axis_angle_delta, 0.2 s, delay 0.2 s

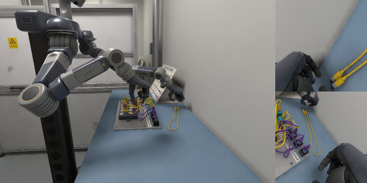R 421 -289 175, 0 0 -100, 91 43 0, 12, tips 15 27 124, 15 66 125, 6 44 74, -10 40 66, -21 39 60. L 702 43 51, 8 25 -97, -95 30 0, 10, tips 17 -29 106, 18 -65 108, 6 -43 75, -10 -40 66, -21 -39 60. Base. Camera 384 -953 405, 5 96 -26, 100 -5 -1

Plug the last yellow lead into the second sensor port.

right position: 0.0 0.0 0.0; thumb: 0.0 0.0 0.0; index: 0.0 0.0 0.0; middle: 0.0 0.0 0.0; ring: 0.0 0.0 0.0; little: 0.0 0.0 0.0
left position: 0.5 1.6 0.0; gripper: 1.0; thumb: 0.0 0.0 0.0; index: 0.0 0.1 0.0; middle: 0.0 0.0 0.0; little: 0.0 0.0 0.0
